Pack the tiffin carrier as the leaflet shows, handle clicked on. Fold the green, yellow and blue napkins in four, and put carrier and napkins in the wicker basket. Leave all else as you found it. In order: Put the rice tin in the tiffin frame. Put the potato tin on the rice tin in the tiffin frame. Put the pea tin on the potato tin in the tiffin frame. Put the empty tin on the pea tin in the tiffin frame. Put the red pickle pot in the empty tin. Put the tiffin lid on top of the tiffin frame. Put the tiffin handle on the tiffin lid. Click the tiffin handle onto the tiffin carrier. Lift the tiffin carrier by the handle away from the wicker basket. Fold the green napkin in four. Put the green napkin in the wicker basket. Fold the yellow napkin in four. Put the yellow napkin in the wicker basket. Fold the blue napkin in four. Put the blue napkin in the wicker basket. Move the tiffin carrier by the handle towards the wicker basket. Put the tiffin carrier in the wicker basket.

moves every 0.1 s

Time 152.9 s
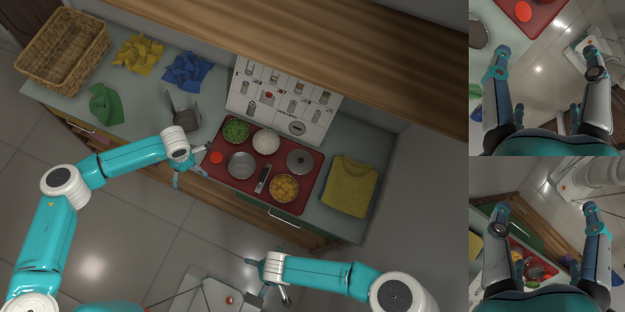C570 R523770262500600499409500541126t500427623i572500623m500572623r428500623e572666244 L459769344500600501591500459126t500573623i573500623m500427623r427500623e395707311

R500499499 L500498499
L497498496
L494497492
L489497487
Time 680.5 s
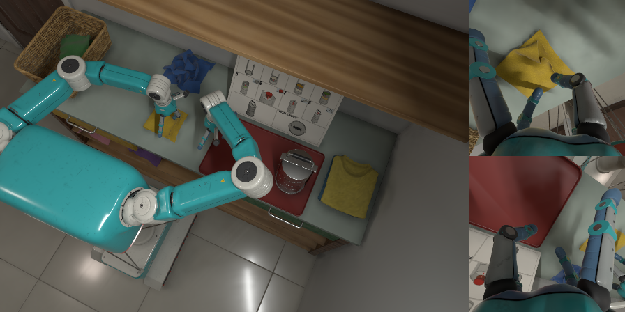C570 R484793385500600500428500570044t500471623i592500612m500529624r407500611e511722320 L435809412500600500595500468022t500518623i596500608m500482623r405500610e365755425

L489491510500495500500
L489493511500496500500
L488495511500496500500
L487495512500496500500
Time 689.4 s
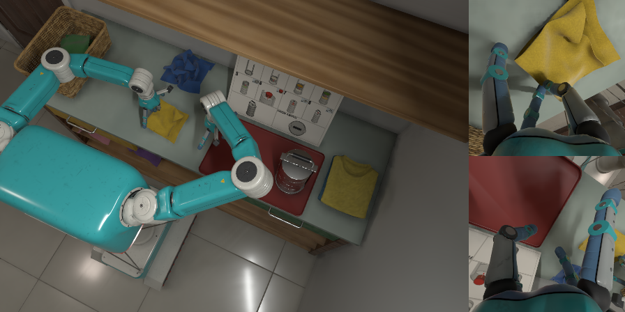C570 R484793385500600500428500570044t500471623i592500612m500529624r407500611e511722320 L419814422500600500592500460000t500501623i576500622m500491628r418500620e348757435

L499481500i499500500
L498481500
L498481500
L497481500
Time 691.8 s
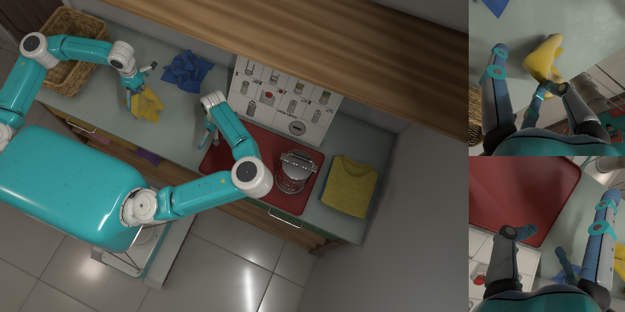C570 R484793385500600500428500570044t500471623i592500612m500529624r407500611e511722320 L410785426501600499594499466000t500501623i575500622m500491628r417500619e339742438

hold
hold
hold
L500498499
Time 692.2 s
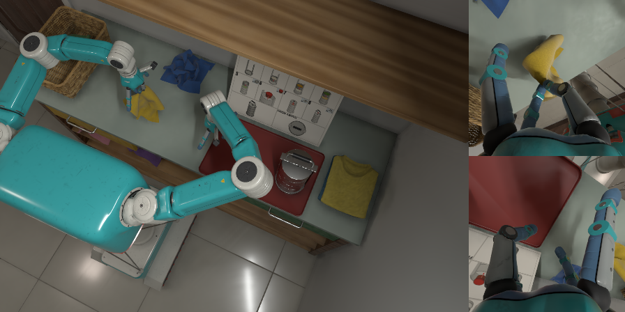C570 R484793385500600500428500570044t500471623i592500612m500529624r407500611e511722320 L410785426501600499594499466000t500501623i575500622m500491628r417500619e339742438

hold
hold
hold
hold
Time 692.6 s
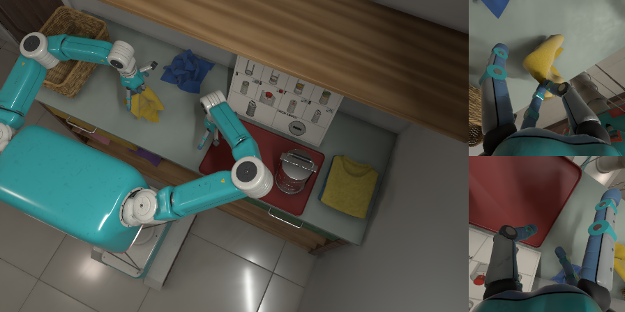C570 R484793385500600500428500570044t500471623i592500612m500529624r407500611e511722320 L410785426501600499594499466000t500501623i575500622m500491628r417500619e339741438

hold
hold
hold
hold
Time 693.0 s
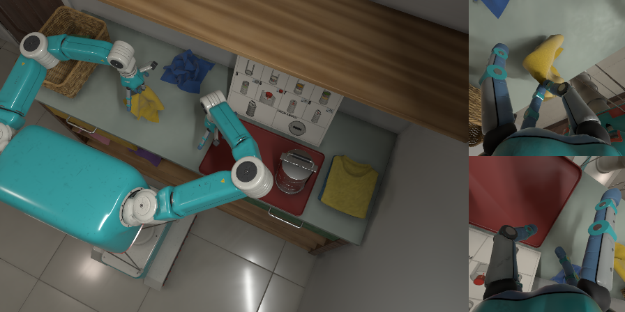C570 R484793385500600500428500570044t500471623i592500612m500529624r407500611e511722320 L410785426501600499594499466000t500501623i575500622m500491628r417500619e339741438

R499499499500501500500t500501500i505500496m500498500
Rt500505500m500494500 L499498499500499500500
R498498500499502501500 L499496498500498500500
R497497500499503502500t500505500m500494500 L499494498500497500500
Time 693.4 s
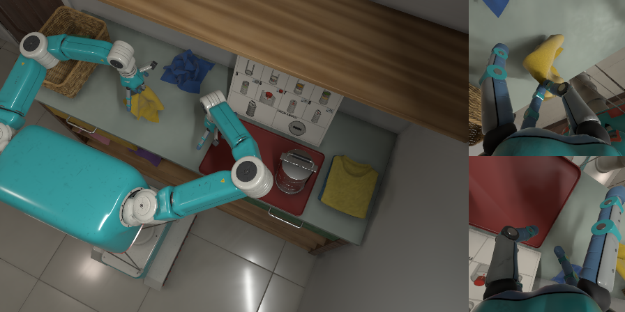C570 R483793385499600499430500571037t500475623i595500610m500525624r407500611e510722320 L410785425500600499595499467000t500501623i575500622m500491628r417500619e339741438

R497497501499505503500t500504499i501500499m500493498 L500493498501496500500
R496498501498506503500t500511496i498500501m500483493r499500499 L500492497501495500500
R495498501498506503500t500501500i501500499m500499500r498500498 L499491497500495500500
R494497501498507504500m500503501 L498490497500495500500
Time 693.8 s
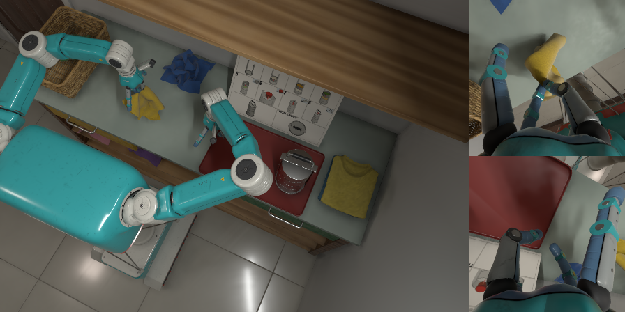C570 R482792386495600497436499576017t500483621i593500611m500514620r408500612e510722322 L410782425501600500596499474000t500501623i575500622m500491628r417500619e340739438

R494496501498507504500m500508503r498500498 L499490497500494500500
R495497500499507504500 L500490497500494500500
R495497501499507504500r498500498 L499490497500494500500
R495497501498507504500r498500498 L499490497500495500500
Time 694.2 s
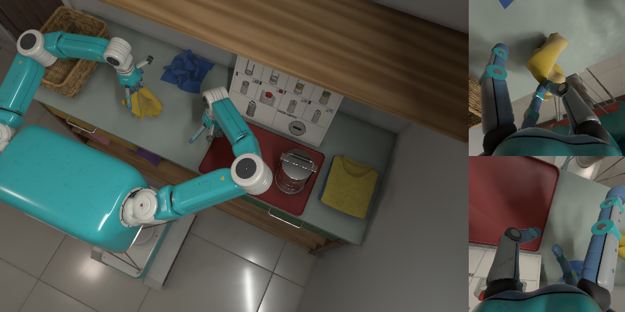C570 R479791387488599496444497583029t500478623i595500610m500521623r409500613e510723323 L410778424501600500598499482000t500501623i575500622m500491628r417500619e340737438

R494497501498507504500 L499491497500495500500t500474478
R495497501498507504500 L499491497500494500500
R495497501498507504500 L499490497501494500500
R494497501498507504500r496500497 L499490497501494500500
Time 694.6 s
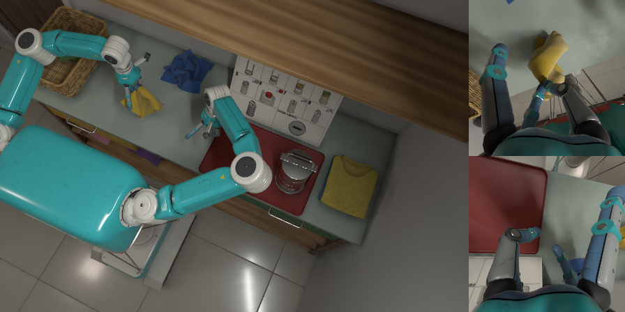C570 R477790388482598494454497589030t500478623i595500610m500521623r410500614e510723324 L410774423501600500600499491000t500500622i575500622m500491628r417500619e340735437

R494497501499507504500 L499490497500494501500
R495497501499507504500 L498491497500495501500
R495497501498507504500r497500497 L499491497500495500500m500547457
R495497501498507504500r497500497 L499490497500494500500e497490498
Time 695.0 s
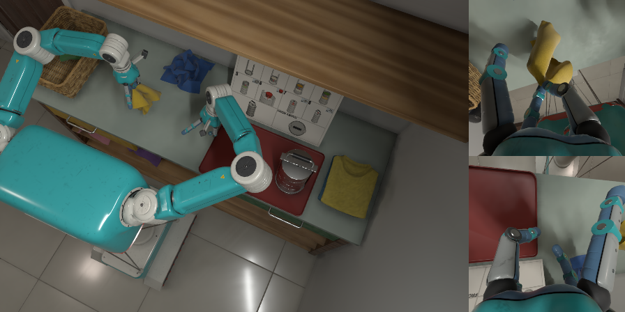C570 R474790389475597494464497593030t500478623i595500610m500521623r407500611e510723324 L409771422500600500600500499000t500500622i575500622m500491628r417500619e340732436

R494497500498506504500r497500497 L499491497500494500500e498487497
R494497500498506504500r498500498 L499491497500494500500e498491498
R495497501498507504500 L499491497500494500500e499493498
R495498501498507504500 L498492497500495500500
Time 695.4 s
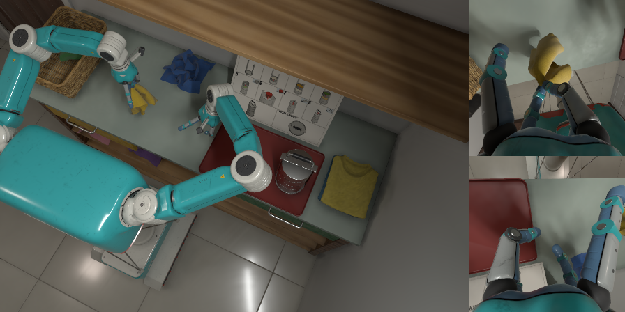C570 R472789389469595493473498596030t500478623i595500610m500521623r408500612e510724325 L409768421500600500600500508000t500499622i575500622m500491628r417500619e339728435

R495497501499507504500r498500498 L499492497500495500500
R494497501499507504500r498500498 L499491497500494500500
R494497500498507504500r498500498 L499492497500494500500
R494498501498507504500 L499492498500495500500
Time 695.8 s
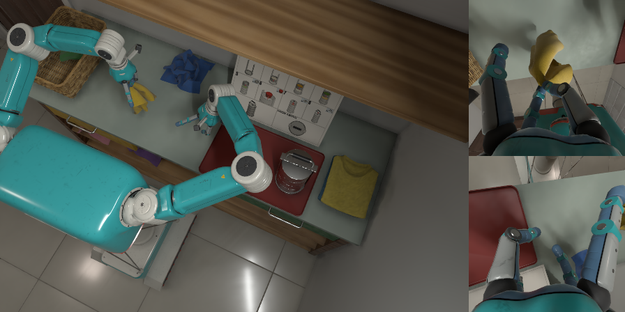C570 R470788390462593495484499599030t500478623i595500610m500521623r409500613e511724325 L409765420500600500599500517000t500499622i575500622m500491628r417500619e339726435

R494498501498507504500e499497500 L499492498500495500500
R494497501499506505500e500499499 L498493498501494500500
R493497501500506506500e502503497 L498493498501494500500
R493498501501505506500e502503496 L499493497500494500500
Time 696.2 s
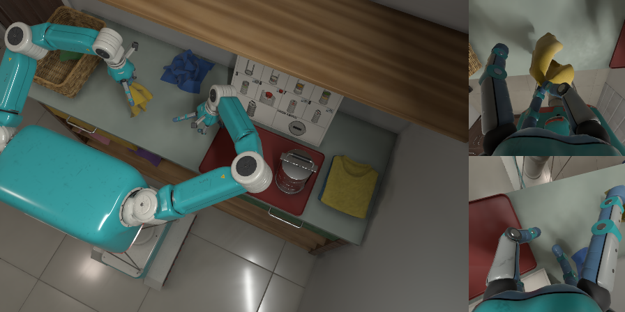C570 R467788391455589497494500600030t500478623i595500610m500521623r410500614e511725324 L408762419500600501597500525000t500499622i575500622m500491628r417500619e339724434

R493498501501505506500 L499493497500494500500
R492498501501505506500 L498493498500495500500
R492498500501505507500 L498493498500495500500
R492498501502505507500 L499493498500494500500
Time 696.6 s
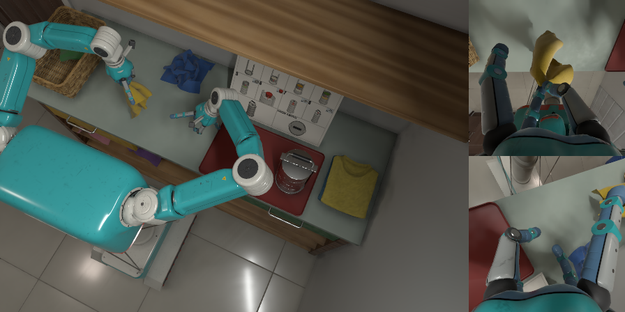C570 R463787392447585502501498600030t500478623i595500610m500521623r410500614e511726322 L408760419500600500595500533000t500499622i575500622m500491628r417500619e339722433

R493498501502505506500 L499493498500494500500
R492498501501505506500 L499493498500494500500
R492498501501505507500 L499493498500494500500
R492498501501505507500 L499493497500494500500
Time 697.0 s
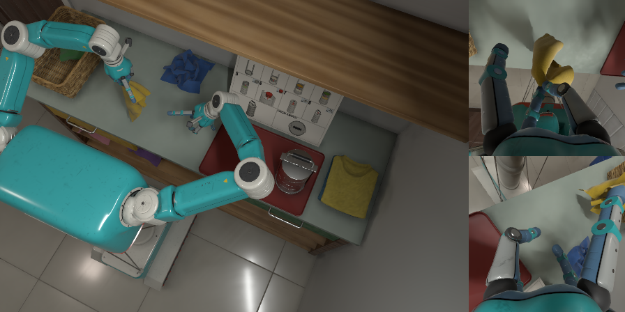C570 R460787393439579508509497600030t500478623i595500610m500521623r410500614e512728321 L407757418500600500591500541000t500499622i575500622m500491628r417500619e339720433

R492498501501505506500 L498493497500495500500
R492498501501505506500 L498493498500495500500
R492498501501505507500 L499493498500494500500
R492498501501505507500 L499493497500494500500
